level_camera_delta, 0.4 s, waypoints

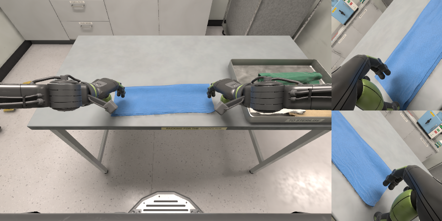R 185 464 361, 0 99 15, -34 -14 93, 56, tips 15 11 124, 23 82 126, 6 82 125, -10 40 66, -21 39 59. L -183 466 365, 0 99 15, -35 14 -93, 56, tips 15 -11 124, 24 -82 125, 6 -82 125, -10 -40 66, -22 -39 59. Base. Head 0 55. Camera 1329, 0 82 57, 100 0 0

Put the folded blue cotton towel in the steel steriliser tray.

R499444508483500501499t500500500i500500500m501500500r500500500l500500500 L500445509483500500499t500499500i499499500m500500500r500500500l501500500 B500500500
